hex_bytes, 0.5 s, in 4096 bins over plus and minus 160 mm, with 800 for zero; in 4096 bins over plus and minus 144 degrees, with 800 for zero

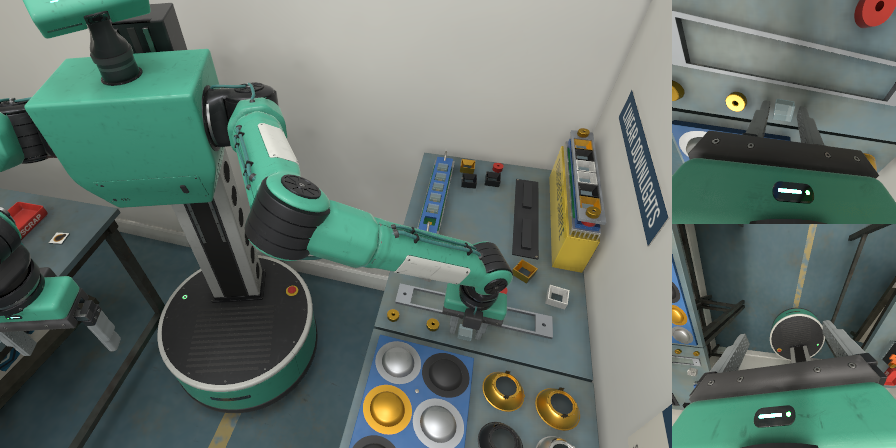R -401 519 291, 0 100 0, -100 0 -3, 110. L 224 815 460, 0 100 0, 96 0 -30, 41. Base. Camera 1633, -4 72 69, 100 6 0

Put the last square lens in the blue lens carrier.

8008008008008008000007FF8017E4800800800CA7800800800
